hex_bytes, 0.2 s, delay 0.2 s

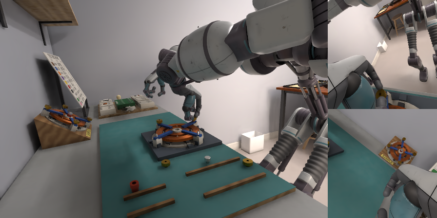R -67 191 1048, 0 100 0, -88 0 -48, 17, tips 24 32 133, 26 85 135, 9 55 92. L 102 243 739, -1 100 1, -53 0 -85, 9, tips 24 -38 132, 26 -78 136, 9 -56 79. Base. Camera 313, -2 25 97, 100 9 0

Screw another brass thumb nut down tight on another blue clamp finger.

800800800800800800DA68008008008008008008008008008107F480E808802D7EFFF800800800800800800800800800800800800
